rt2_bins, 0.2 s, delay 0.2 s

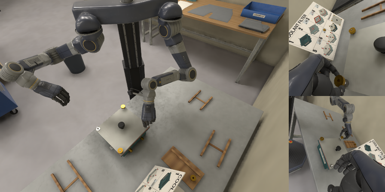R 267 -436 322, 0 -1 -100, 26 97 -1, 40, tips 15 19 124, 21 74 126, 4 74 125, -13 75 122, -28 76 109. L 411 -19 144, 0 0 -100, -95 30 0, 13, tips 15 -27 124, 16 -65 125, 6 -45 62, -10 -43 56, -22 -42 51. Base. Camera 855 -88 916, -64 10 -76, 22 97 -5

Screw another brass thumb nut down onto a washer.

0 128 128 128 128 128 128 149 128 128 128 128 128 128 128 128 128 128 128 128 128 128 128 128 127 126 128 128 128 255 128 128 128 128 128 128 128 128 128 128 128 128 128 128 128 128 128 128
